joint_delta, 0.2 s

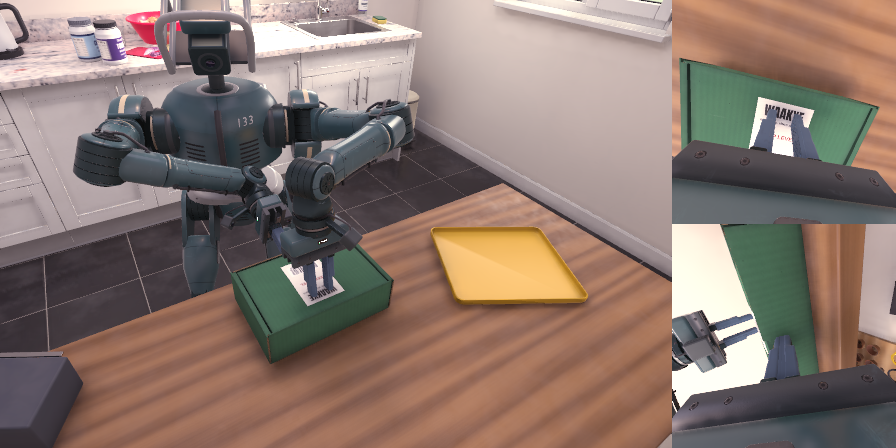R joints 107 -4 -110 117 -154 86 26, 430 130 905, 88 33 -33, -31 -12 -94, 0. L joints 113 30 -104 77 -79 89 -113, 562 176 941, 15 6 -99, 36 -93 0, 22. Torso joints 246. Base. Camera 1063 93 1473, -77 17 -61, 18 98 3

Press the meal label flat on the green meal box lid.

R500501500496501497499501 L504516500560504500540500
